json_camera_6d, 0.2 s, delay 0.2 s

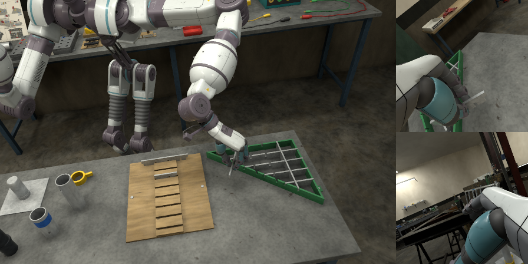R -712 -205 900, 65 72 -25, -58 26 -77, 119, tips 21 -14 152, 30 130 154, 6 130 155. L 122 110 1045, 13 74 66, -96 -8 28, 0, tips 21 -47 153, 33 -67 155, 9 -68 154. Base. Camera 890, -8 -73 -68
{"right": {"position": [-0.712, -0.205, 0.900], "rotation": [0.486, -0.646, -0.589, -0.581, 0.265, -0.770], "gripper": 0.119, "thumb": [0.021, -0.014, 0.152], "index": [0.030, 0.130, 0.154], "middle": [0.006, 0.130, 0.155]}, "left": {"position": [0.122, 0.110, 1.045], "rotation": [-0.263, 0.669, -0.695, -0.956, -0.081, 0.283], "gripper": 0.000, "thumb": [0.021, -0.047, 0.153], "index": [0.033, -0.067, 0.155], "middle": [0.009, -0.068, 0.154]}, "base": [0.000, 0.000, 0.000]}

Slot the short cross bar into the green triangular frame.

{"right": {"position": [-0.712, -0.204, 0.900], "rotation": [0.486, -0.646, -0.589, -0.581, 0.265, -0.770], "gripper": 0.119, "thumb": [0.021, -0.014, 0.152], "index": [0.030, 0.130, 0.154], "middle": [0.006, 0.130, 0.155]}, "left": {"position": [0.180, 0.082, 1.080], "rotation": [0.010, 0.684, -0.729, -0.991, 0.104, 0.085], "gripper": 0.000, "thumb": [0.023, -0.063, 0.147], "index": [0.032, -0.059, 0.151], "middle": [0.008, -0.061, 0.151]}, "base": [0.000, 0.000, 0.000]}
